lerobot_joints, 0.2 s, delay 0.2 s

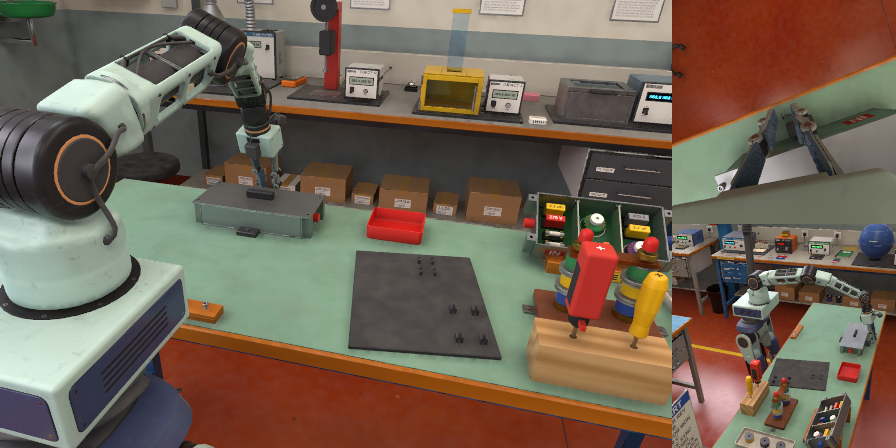R joints 5 73 25 49 -36 47 -152, 780 50 40, 29 -3 -96, -12 -99 0, 26. Torso joints 445. Base. Camera -371 -411 555, 87 21 -45, 25 -97 3
{"j1.pos": 5.2, "j2.pos": 73.2, "j3.pos": 25.1, "j4.pos": 49.3, "j5.pos": -36.1, "j6.pos": 46.7, "j7.pos": -151.9, "grip.pos": 19, "t1.pos": 445.2, "forward.pos": 0.0, "left.pos": 0.0, "turn_left.pos": 0.0}

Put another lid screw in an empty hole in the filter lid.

{"j1.pos": 4.9, "j2.pos": 74.7, "j3.pos": 24.6, "j4.pos": 49.1, "j5.pos": -36.4, "j6.pos": 45.2, "j7.pos": -151.5, "grip.pos": 19, "t1.pos": 445.2, "forward.pos": 0.2, "left.pos": -0.1, "turn_left.pos": 0.0}
